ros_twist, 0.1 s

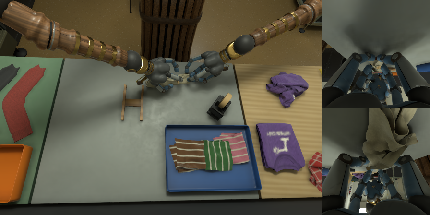R 349 6 38, -20 69 -70, -82 28 50, 60, tips 0 -41 178, 39 2 178, 0 39 178, -40 0 179. L 327 107 25, 11 -65 -75, 61 64 -46, 33, tips 0 17 179, 18 0 179, 0 -35 179, -35 0 179. Base. Camera 824 -112 800, -37 7 -93, 1 100 7

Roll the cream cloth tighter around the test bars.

right_twist: {linear: {x: 0.000, y: 0.000, z: 0.000}, angular: {x: 0.00, y: 0.00, z: 0.00}}
right_gripper: {position: 0.060}
right_thumb: {thumb_x: 0.000, thumb_y: 0.000, thumb_z: 0.000}
right_index: {index_x: 0.000, index_y: 0.000, index_z: 0.000}
right_middle: {middle_x: 0.000, middle_y: 0.000, middle_z: 0.000}
right_ring: {ring_x: 0.000, ring_y: 0.000, ring_z: 0.000}
left_twist: {linear: {x: 0.006, y: -0.026, z: 0.003}, angular: {x: 0.00, y: 0.00, z: 0.00}}
left_gripper: {position: 0.033}
left_thumb: {thumb_x: 0.000, thumb_y: 0.000, thumb_z: 0.000}
left_index: {index_x: 0.000, index_y: 0.000, index_z: 0.000}
left_middle: {middle_x: 0.000, middle_y: 0.000, middle_z: 0.000}
left_ring: {ring_x: 0.000, ring_y: 0.000, ring_z: 0.000}
cmd_vel: {linear: {x: 0.000, y: 0.000}, angular: {z: 0.00}}
